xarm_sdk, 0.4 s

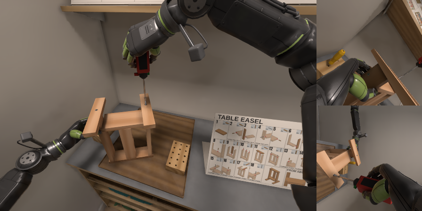R 515 -60 500, 69 -3 -72, -4 100 -8, 36, tips 15 22 124, 22 73 125, 4 72 125, -12 70 122, -27 69 109. L 514 138 252, -1 -100 0, -100 1 -2, 53, tips 16 -14 124, 21 -81 125, 4 -82 125, -12 -82 122, -27 -77 109. Base. Head -13 38. Camera 108 -19 640, 77 -17 -61, -22 -98 0
right.set_servo_cartesian([515.5, -60.0, 500.0, -173.8, 43.7, -173.5])
right.set_gripper_position(316)
right.move_thumb(15.3, 22.0, 124.3)
right.move_index(21.7, 73.3, 125.3)
right.move_middle(4.3, 72.0, 125.4)
right.move_ring(-12.1, 70.4, 121.5)
right.move_little(-27.1, 68.7, 108.9)
left.set_servo_cartesian([514.2, 137.8, 252.3, -80.4, -88.6, 170.0])
left.set_gripper_position(470)
left.move_thumb(15.9, -13.5, 124.1)
left.move_index(20.8, -81.5, 125.4)
left.move_middle(4.0, -81.7, 125.5)
left.move_ring(-12.1, -81.9, 121.7)
left.move_little(-27.4, -77.2, 109.1)
base.move(0.0, 0.0, 0.0)
head.move(-12.7, 37.7)

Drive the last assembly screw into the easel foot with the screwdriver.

right.set_servo_cartesian([514.1, -60.1, 490.6, -173.7, 43.7, -173.4])
right.set_gripper_position(183)
right.move_thumb(16.0, 62.1, 108.4)
right.move_index(20.1, 49.9, 119.1)
right.move_middle(4.1, 58.7, 121.1)
right.move_ring(-11.7, 64.1, 119.9)
right.move_little(-26.9, 66.5, 108.6)
left.set_servo_cartesian([514.0, 138.0, 252.2, -75.7, -88.9, 165.4])
left.set_gripper_position(339)
left.move_thumb(19.9, -65.5, 103.1)
left.move_index(20.6, -50.7, 117.6)
left.move_middle(4.1, -63.9, 121.2)
left.move_ring(-12.4, -75.0, 121.4)
left.move_little(-27.5, -77.0, 109.1)
base.move(-0.2, 0.0, 0.0)
